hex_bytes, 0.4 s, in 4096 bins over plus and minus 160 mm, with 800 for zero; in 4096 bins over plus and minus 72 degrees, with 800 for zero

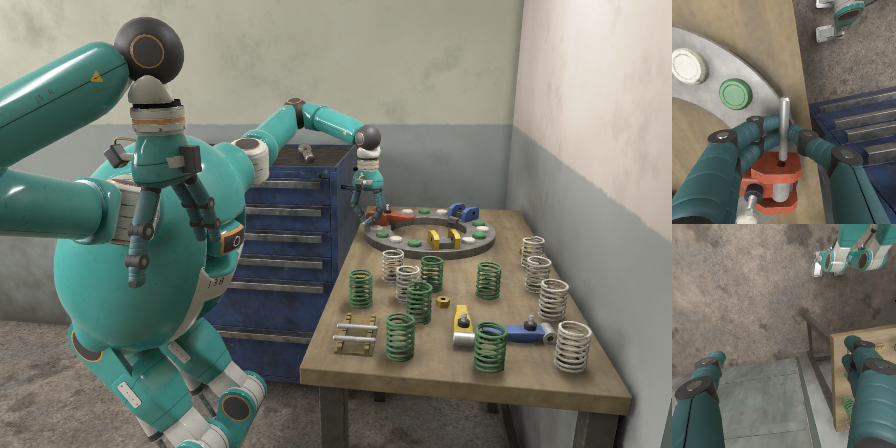R -205 218 571, 0 100 0, 29 0 96, 126, tips 0 -75 146, 12 74 147, -12 74 147. L 83 428 1347, -1 100 -1, -90 0 43, 5, tips 0 11 145, 12 -11 146, -12 -10 146. Base. Camera 1287, -1 31 95, 100 2 0

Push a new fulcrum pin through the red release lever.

8008008008008008000008008008008008008008008008007997F48108007F7807FFF800800800800800800800800800800800800
